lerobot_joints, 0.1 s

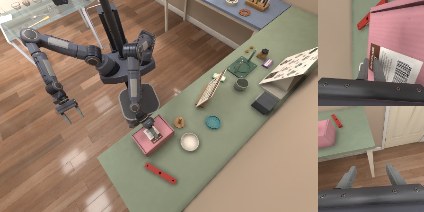R joints 103 35 77 117 -34 12 147, 457 -418 179, 75 16 -64, 21 -98 0, 71. L joints -36 74 -25 66 105 -32 18, 719 19 109, 77 26 -58, -55 -19 -81, 11. Torso joints 568. Base. Camera 1001 -11 1028, -45 12 -88, 35 94 -5
{"right_j1.pos": 102.9, "right_j2.pos": 34.9, "right_j3.pos": 77.1, "right_j4.pos": 116.7, "right_j5.pos": -33.9, "right_j6.pos": 12.2, "right_j7.pos": 147.2, "right_grip.pos": 64, "left_j1.pos": -36.4, "left_j2.pos": 73.6, "left_j3.pos": -24.7, "left_j4.pos": 66.5, "left_j5.pos": 104.9, "left_j6.pos": -32.3, "left_j7.pos": 18.1, "left_grip.pos": 10, "t1.pos": 568.3, "forward.pos": 0.0, "left.pos": 0.0, "turn_left.pos": 0.0}

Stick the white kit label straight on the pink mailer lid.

{"right_j1.pos": 102.8, "right_j2.pos": 34.8, "right_j3.pos": 77.0, "right_j4.pos": 116.6, "right_j5.pos": -33.9, "right_j6.pos": 12.2, "right_j7.pos": 147.3, "right_grip.pos": 64, "left_j1.pos": -36.4, "left_j2.pos": 73.2, "left_j3.pos": -24.3, "left_j4.pos": 66.7, "left_j5.pos": 105.2, "left_j6.pos": -32.3, "left_j7.pos": 17.6, "left_grip.pos": 11, "t1.pos": 568.1, "forward.pos": 0.1, "left.pos": 0.1, "turn_left.pos": 0.0}
